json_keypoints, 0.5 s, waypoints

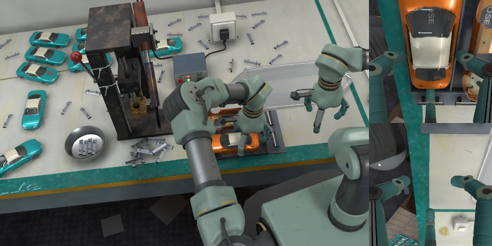R 423 -218 133, 0 0 -100, 71 -70 0, 78, tips 0 -47 146, 40 23 146, -41 23 146. L 497 -12 30, 2 9 -100, 96 27 4, 89, tips 0 55 147, 45 -26 146, -44 -25 146. Base. Camera -247 322 1192, 61 -11 -79, -32 -94 -11
{"right": {"points": [423.2, -218.0, 252.7, 388.4, -183.3, 132.8, 458.2, -251.8, 132.6], "thumb": [0.0, -47.0, 146.5], "index": [40.4, 23.4, 146.5], "middle": [-40.8, 23.1, 146.3]}, "left": {"points": [494.5, -22.4, 149.4, 549.6, 2.3, 32.3, 444.6, -26.7, 27.5], "thumb": [0.0, 54.9, 146.6], "index": [45.3, -26.0, 146.4], "middle": [-43.9, -25.0, 146.3]}, "base": [0.0, 0.0, 0.000]}

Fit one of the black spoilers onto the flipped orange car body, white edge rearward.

{"right": {"points": [423.9, -216.7, 252.8, 388.7, -182.3, 132.8, 458.7, -251.0, 132.7], "thumb": [0.0, -47.1, 146.4], "index": [41.0, 23.1, 146.4], "middle": [-41.1, 23.2, 146.3]}, "left": {"points": [476.2, 12.5, 198.4, 537.9, 27.0, 83.1, 434.3, -1.3, 74.5], "thumb": [0.0, 52.0, 146.6], "index": [45.4, -25.6, 146.4], "middle": [-44.5, -25.4, 146.3]}, "base": [0.0, 0.2, 0.000]}
